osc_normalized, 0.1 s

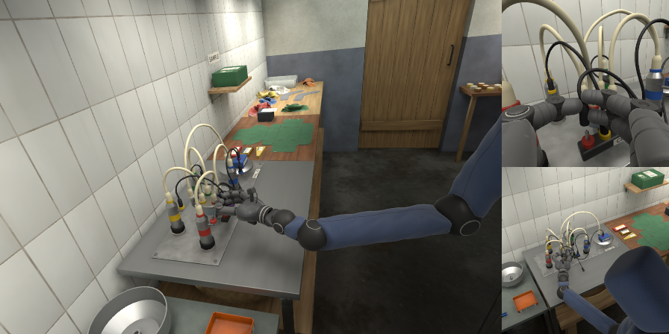R 930 -554 144, 69 -72 -1, -71 -68 -17, 2, tips 0 -16 159, 15 3 160, -15 14 160. Base. Camera 883 288 701, -8 -88 -47, -98 15 -12

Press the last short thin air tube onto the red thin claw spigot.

[0.003, -0.002, -0.004, 0.000, 0.000, 0.000, 1.00, 0.000, -0.013, 0.015, 0.000, 0.013, 0.011, 0.000, 0.007, 0.008, 0.000, 0.000, 0.000]
